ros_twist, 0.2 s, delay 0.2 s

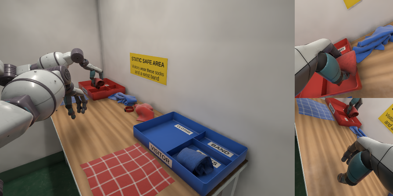R 512 -54 101, 0 1 -100, 70 71 1, 42, tips 21 26 153, 30 89 155, 6 89 155. L 752 324 127, -1 0 -100, -98 -20 1, 13, tips 23 -39 154, 29 -74 155, 5 -72 154. Base. Camera 382 -884 477, 54 76 -36, 82 -57 1

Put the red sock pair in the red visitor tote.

right_twist: {linear: {x: 0.000, y: 0.000, z: 0.000}, angular: {x: 0.00, y: 0.00, z: 0.00}}
right_gripper: {position: 0.042}
right_thumb: {thumb_x: 0.000, thumb_y: 0.000, thumb_z: 0.000}
right_index: {index_x: 0.000, index_y: 0.000, index_z: 0.000}
right_middle: {middle_x: 0.000, middle_y: 0.000, middle_z: 0.000}
left_twist: {linear: {x: 0.063, y: 0.130, z: -0.004}, angular: {x: 0.03, y: 0.03, z: -0.27}}
left_gripper: {position: 0.000}
left_thumb: {thumb_x: -0.003, thumb_y: 0.006, thumb_z: 0.005}
left_index: {index_x: 0.000, index_y: -0.005, index_z: 0.005}
left_middle: {middle_x: 0.000, middle_y: 0.000, middle_z: 0.000}
cmd_vel: {linear: {x: 0.000, y: 0.000}, angular: {z: 0.00}}
